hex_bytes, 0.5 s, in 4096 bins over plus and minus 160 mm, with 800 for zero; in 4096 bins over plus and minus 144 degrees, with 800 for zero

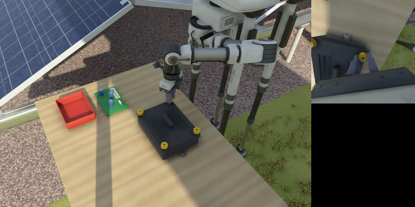R 63 821 864, 1 100 0, 53 0 85, 24. Base. Camera 914, 0 70 71, 100 0 0

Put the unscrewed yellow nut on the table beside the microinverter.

6E78766DF80480097CDBF800800800
